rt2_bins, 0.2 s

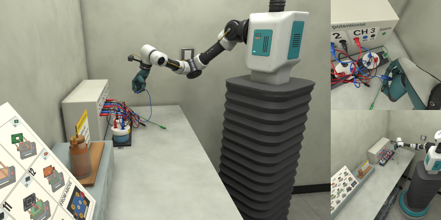R 410 -477 175, 10 33 -94, 9 -94 -32, 0, tips 17 36 106, 20 56 108, 7 45 62, -10 43 55, -22 42 50. Base. Camera 1038 607 512, -56 -76 -33, -80 59 0

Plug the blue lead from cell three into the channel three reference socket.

0 147 118 129 136 111 88 254 129 131 126 129 126 126 128 128 128 128 128 128 128 128 128 128 128 128
